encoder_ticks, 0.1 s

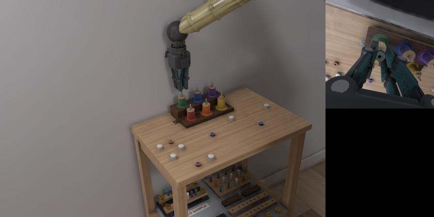R joints 121 -2 31 68 -29 -61 47, 897 45 153, -1 0 -100, -23 -97 0, 17. Torso joints 622. Base. Camera -37 897 776, 68 -54 -50, -66 -75 -8
3427,2028,2404,2821,1718,1356,2588,17,622,0,0,2048

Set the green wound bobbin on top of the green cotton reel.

3426,2028,2404,2824,1714,1362,2591,10,622,0,0,2048
